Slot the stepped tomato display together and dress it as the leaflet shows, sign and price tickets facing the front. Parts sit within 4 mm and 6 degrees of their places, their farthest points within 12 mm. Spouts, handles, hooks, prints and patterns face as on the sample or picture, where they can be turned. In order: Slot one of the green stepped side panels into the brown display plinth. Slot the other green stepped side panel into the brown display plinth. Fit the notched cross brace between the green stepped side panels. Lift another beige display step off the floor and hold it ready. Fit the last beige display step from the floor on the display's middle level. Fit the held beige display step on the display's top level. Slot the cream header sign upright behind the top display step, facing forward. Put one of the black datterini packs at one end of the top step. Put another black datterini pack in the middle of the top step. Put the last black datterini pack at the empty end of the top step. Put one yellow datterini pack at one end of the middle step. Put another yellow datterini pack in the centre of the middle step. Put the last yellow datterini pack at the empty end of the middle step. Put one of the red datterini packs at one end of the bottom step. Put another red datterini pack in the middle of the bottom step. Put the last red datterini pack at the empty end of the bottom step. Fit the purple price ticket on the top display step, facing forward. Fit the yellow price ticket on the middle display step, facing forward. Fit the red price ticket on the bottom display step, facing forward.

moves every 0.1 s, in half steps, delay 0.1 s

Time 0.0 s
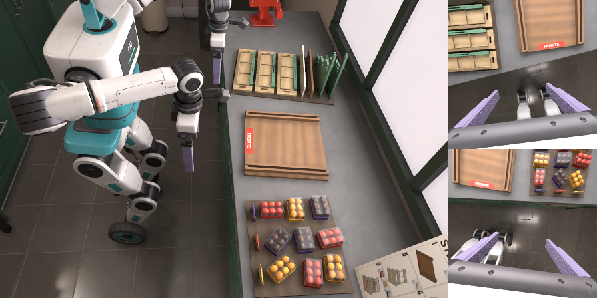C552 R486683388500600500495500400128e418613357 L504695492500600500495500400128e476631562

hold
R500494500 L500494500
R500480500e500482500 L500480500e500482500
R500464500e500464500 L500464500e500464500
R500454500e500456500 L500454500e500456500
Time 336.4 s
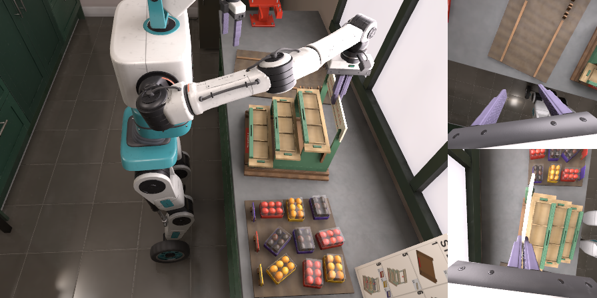C552 R604688446502600495400502505004e541628407 L517698549500600500546500411086e456646591

R500522492498500504500 L502500498
R500526494
R500526494498500504500
hold
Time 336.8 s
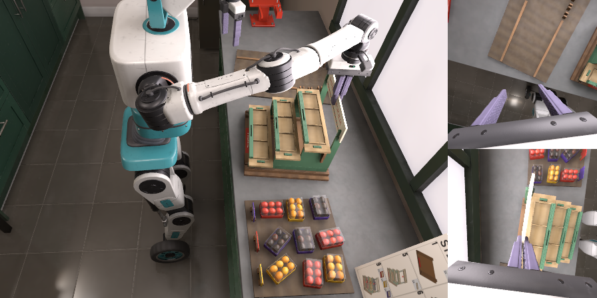C552 R604688445502600495400502505004e541628408 L517698549500600500546500411086e457646591

hold
hold
R500524492
R500522492
R500520490
R500518490
hold
R500516490
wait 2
R500514490
R500512490
R500510490500500504500
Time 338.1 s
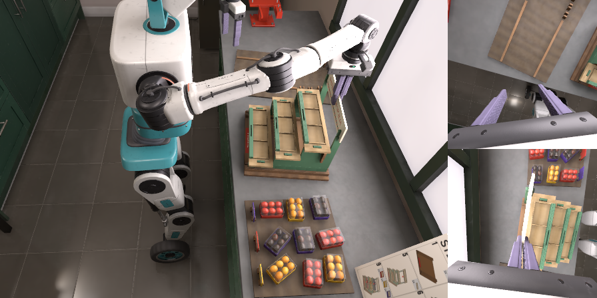C552 R604688445501600495400501505004e540628408 L517698549500600500546500411086e457646591

R500506490
R500504494
R500502498
R500500498
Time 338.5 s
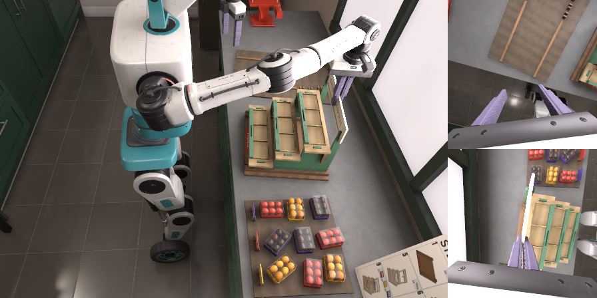C552 R604688444499600495400500505004e540629408 L517698549500600500546500411086e457646591

R500500500 L500500500
hold
R500500500
hold
hold
R500500498500500500518
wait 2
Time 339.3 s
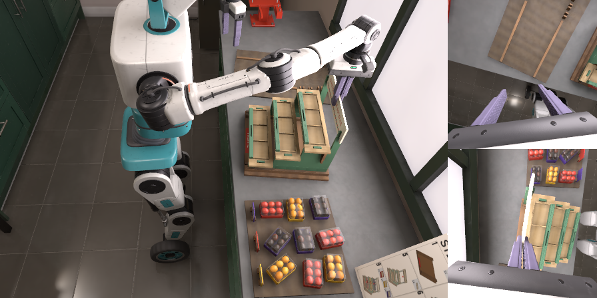C552 R604688444499600495400500505004e541629408 L517698549500600500546500411086e456646591

hold
hold
hold
hold
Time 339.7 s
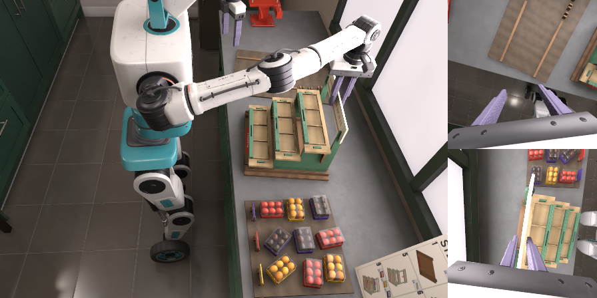C552 R604688444499600495400500505022e541629408 L517698549500600500546500411086e456646591

hold
R500490502
R500474500
R500454496
R498442488
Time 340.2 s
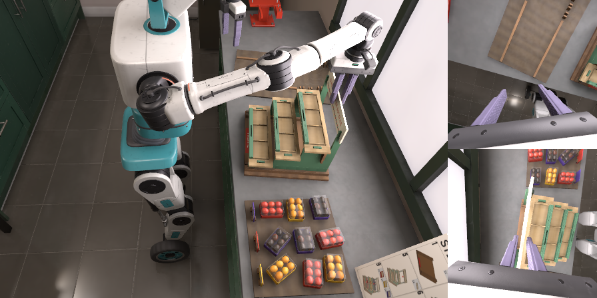C552 R604682444499600495400500505022e540627411 L517698549500600501546500411086e456646591

R494442470
R491448448502498500540
R487466424502496500540
R483484408502496500540
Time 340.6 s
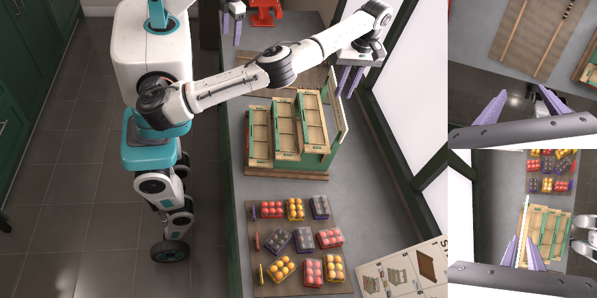C552 R602671433500600496400500504022e539619398 L517698549500600500546500411086e456646591

R483494402502496500540
R483498400502496500540e481486396
R481506402502494502522e477492406
R483516406502494502500
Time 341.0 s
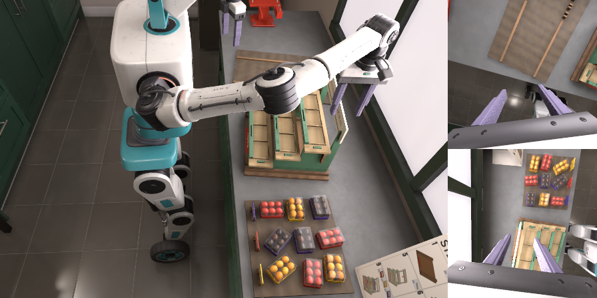C552 R598671411500600498400500500062e535616374 L517698549500600500546500411086e456646591

R487532416
R487552428502498502500
R489572442
R491584450500498500500
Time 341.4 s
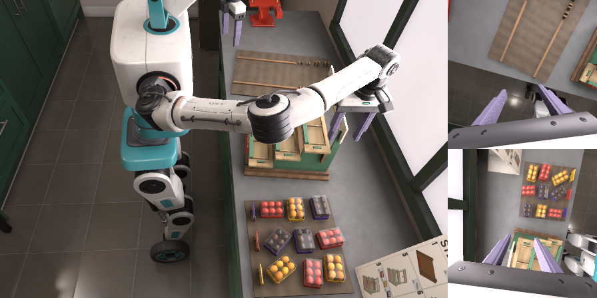C552 R595682395500600499400500498063e531622358 L517698549500600500546500411086e456646591

R491590452500496500500
R491592454
R493594456500498500500
R494594458e488532472
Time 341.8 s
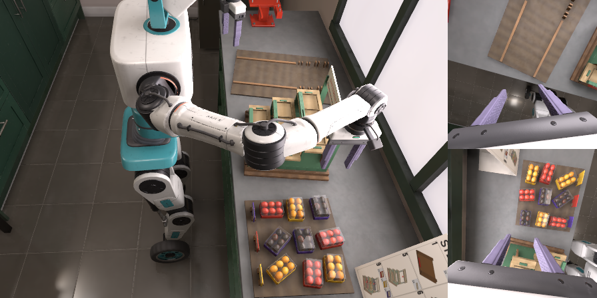C552 R593702384500600499400500496063e528631349 L517698549500600500546500411086e456646591

R492592460502498500500
R494586464
R496574470
R496558480
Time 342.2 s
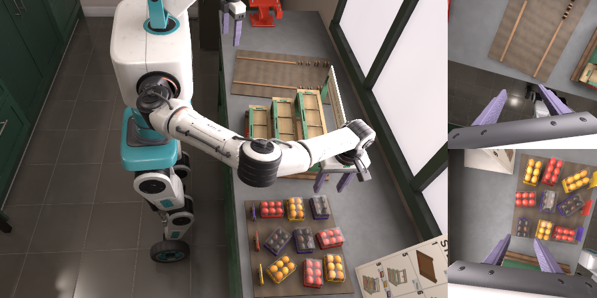C552 R592721376500600500400500495063e526638345 L517698549500600500546500411086e456646591

R498538488
R500520496
hold
R500500500
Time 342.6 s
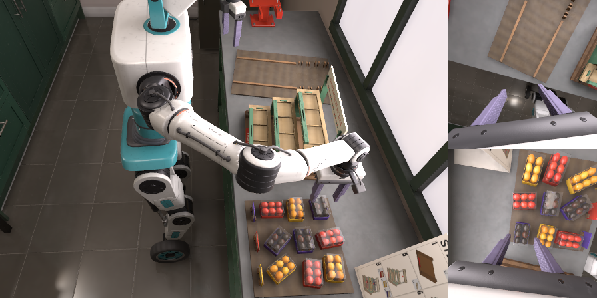C552 R592727375500600500400500495063e526640344 L517698549500600500546500411086e456646591

hold
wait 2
R502510500500498500500
R502522500
R500538500500498500500
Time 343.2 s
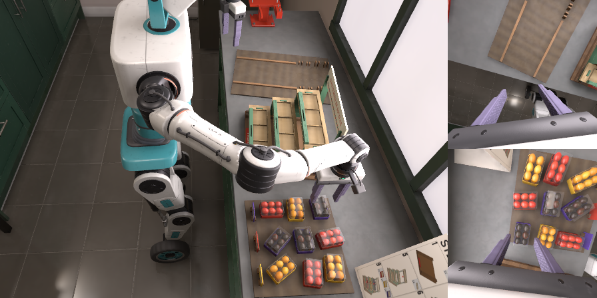C552 R592729375500600500400500494063e526641344 L517698549500600500546500411086e456646591

R498548500
R500546500
R500538498500500500497
R500526498
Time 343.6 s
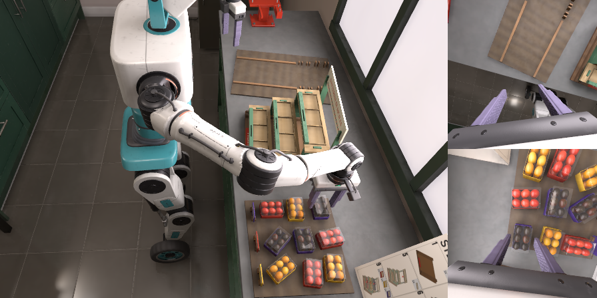C552 R592739375500600500400500493063e528646346 L517698549500600500546500411086e456646591

R500512500500500500496
R500504502
R500502500500500500497
R500500500
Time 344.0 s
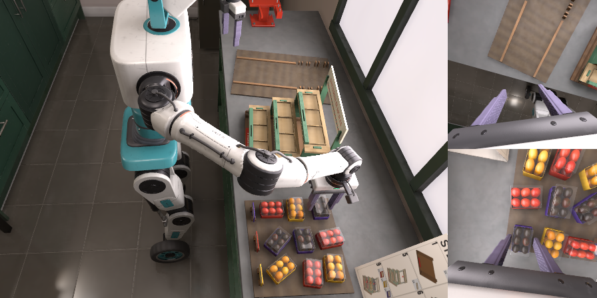C552 R592741375500600500400500493056e528647346 L517698549500600500546500411086e456646591

R502500500500500500497
hold
R500500500500500500497
hold
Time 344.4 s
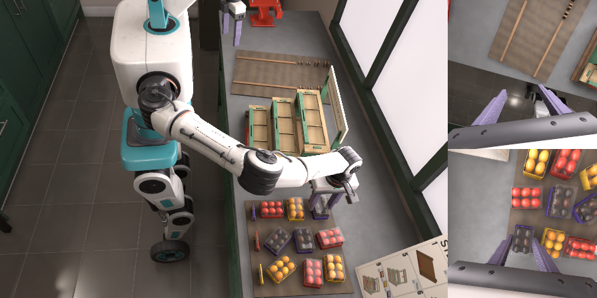C552 R592741375500600500400500493051e528647346 L517698549500600500546500411086e456646591

R500500500500500498497
hold
R500500500500500500500
R500500500500500502496
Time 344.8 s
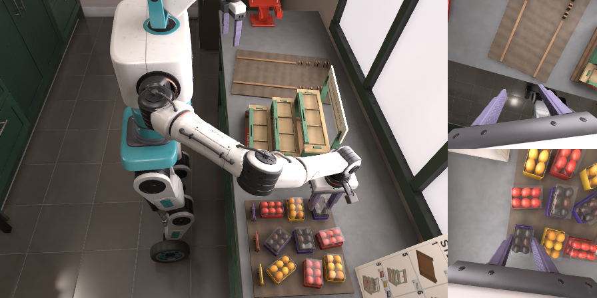C552 R592741375500600500400500493050e528647346 L517698549500600500546500411086e456646591

R500500500500500500508
hold
hold
hold
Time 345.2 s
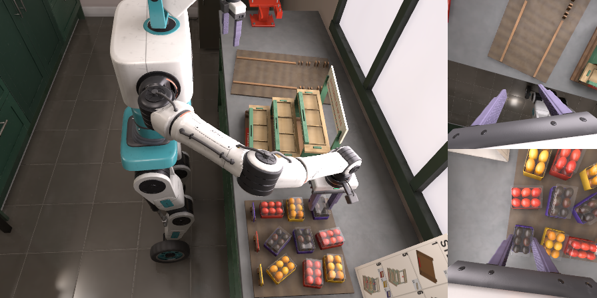C552 R592741375500600500400500493050e528647346 L517698549500600501546500411086e456646591

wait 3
R500492500
R500482500
R498460504e496476496
R494440510
R490422518
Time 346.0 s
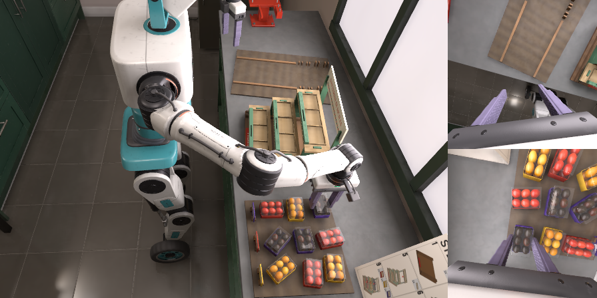C552 R592734375501600500400501493050e526642344 L517698549500600501546500411086e456646591

R484410530500502502500
R480404542
R477406548
R477408552500502500500e496458508
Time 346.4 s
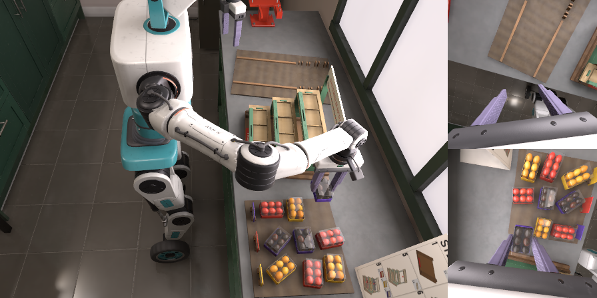C552 R588714383500600500400500494050e525634344 L517698549500600501546500411086e456646591

R477412554e500456516
R477424562500502502500e508464524
R479440574500504502500e514468532
R481460588e520472542
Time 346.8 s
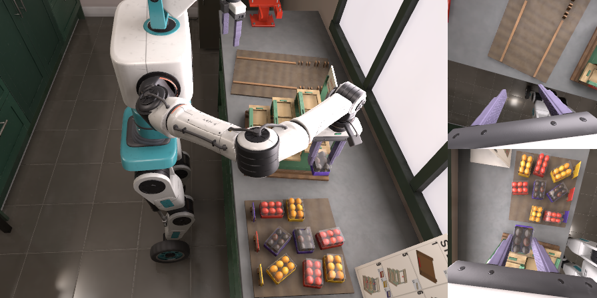C552 R583696396500600500400500496050e526625349 L517698549500600501546500411086e457646591

R481478598500504500500e527478552
R487492604502504500500e531486560
R493500608502504500500e533490568
R501504608502504500500e535494580
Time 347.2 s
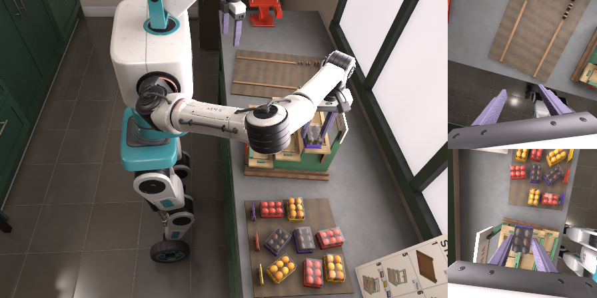C552 R579692418500600500400500499050e533622362 L517698549500600501546500411086e457646591

R509504608500504500500
R517504608500504500500
R523504606502504498500
R529506602502504498500
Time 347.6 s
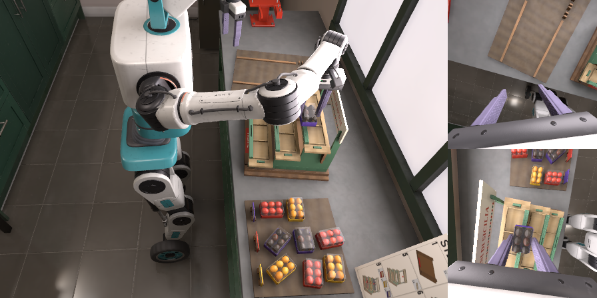C552 R582693442499600499400499502050e539622384 L517698549500600501546501411086e457646591

R533506598
R533510584500502498500
R529512564500504498500
R520510540
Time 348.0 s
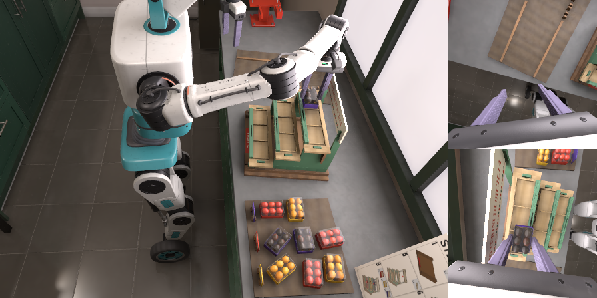C552 R588695462499600499400499505050e541628407 L517699549500600501546501411086e457646591

R512508518
R508506506
hold
hold
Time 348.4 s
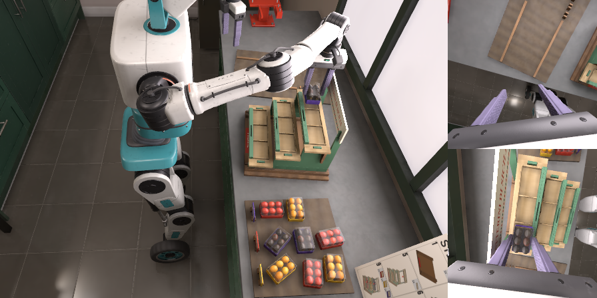C552 R591697466500600500400500506050e540630411 L517698549500600501546500411086e457646591

hold
R500498498
hold
hold
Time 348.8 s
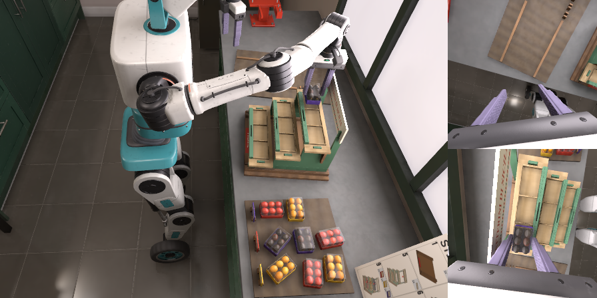C552 R591697466500600500400500506050e540630411 L517698549500600500546500411086e457646591

hold
R500508500
R500518498502500500500
R500524498
R500524500
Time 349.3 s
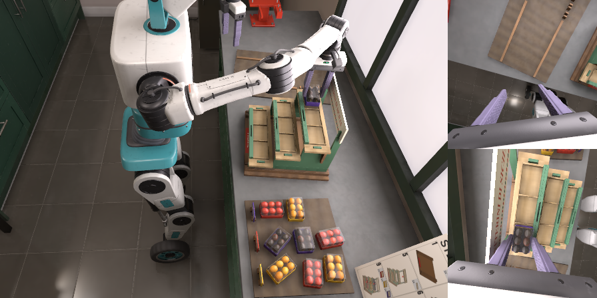C552 R591700466500600501400500506050e541631409 L517698549500600500546500411086e457646591

R500518500
R500510500
R500504500
hold
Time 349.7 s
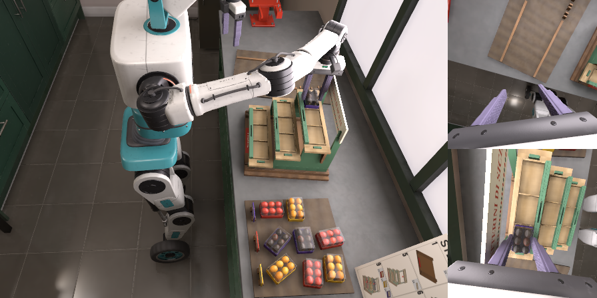C552 R591702466500600501400500506050e541632409 L517698549500600501546500411086e456646591

hold
R500502500500500500510
R500502500500500500507
hold
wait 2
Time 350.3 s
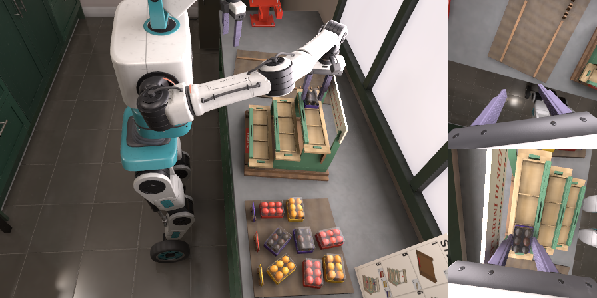C552 R591703466500600500400500506057e541632410 L517698549500600500546500411086e457646591

hold
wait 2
R500488500
R500472500
R498450496
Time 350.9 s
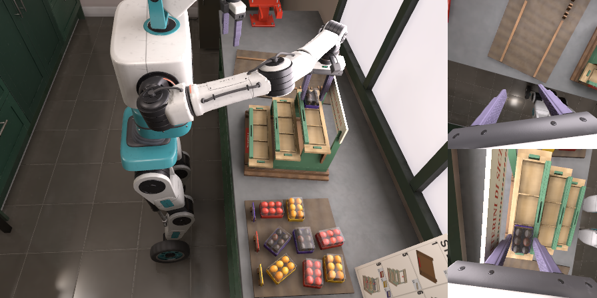C552 R591701466500600500400500506057e541631409 L517698549500600500546500411086e457646591

R494436490
R484436474500502500500
R471446456498506500500e493452442
R459468434496512502500
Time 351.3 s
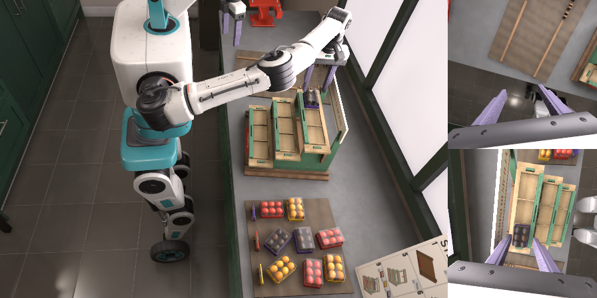C552 R588688462500600500400500507057e540622402 L517699549500600500546500411086e457646591

R451490419496516504500
R447506411496520504500
R447516407494524504506
R449522407492526506500
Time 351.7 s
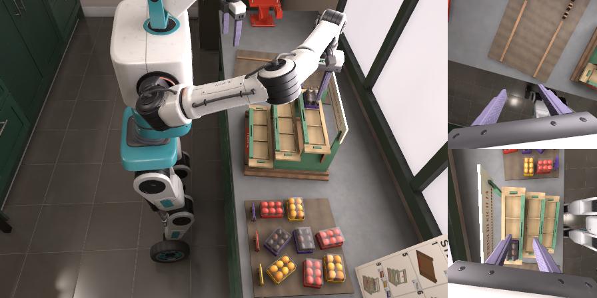C552 R577686444499600498402499520057e537617380 L517698549500600500546500411086e456646591

R453526407492528506500
R457530405492528504500e473498422
R459530404492526504500e469500426
R461532404492526506500e469510430 L500500500
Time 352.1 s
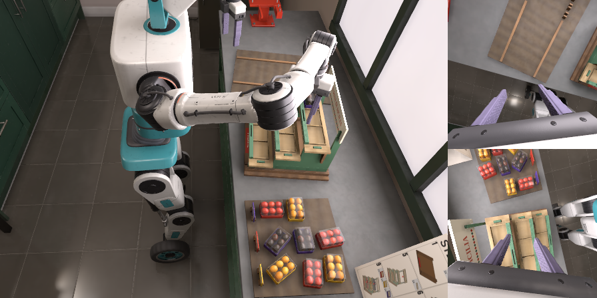C552 R567692423495600493408499540063e531617362 L517698549500600500546500411086e456646591

R465536404492528506500e467516432
R467540404492528504500
R471542406492526504500
R475542406492526504500
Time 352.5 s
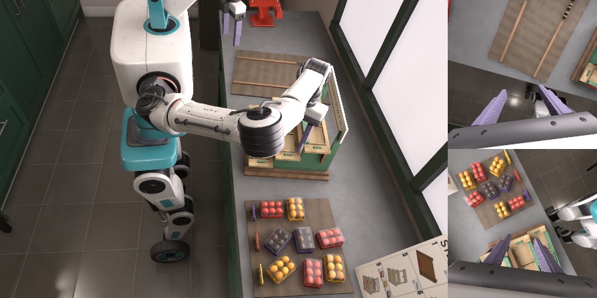C552 R559700402490599489419498559063e523622346 L517698549500600500546500411086e457646591

R479544404492524504500
R481544404494520504500
R485544404496516502500
R491544404496510502500
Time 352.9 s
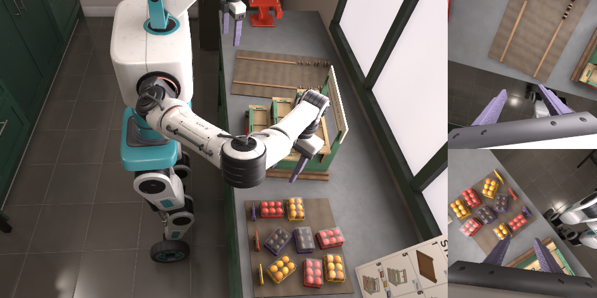C552 R555710381485598487430499572063e513630334 L517698549500600500546500411086e457646591

R493544406e456542459
R497544406e454550461
R501542406
R503538416
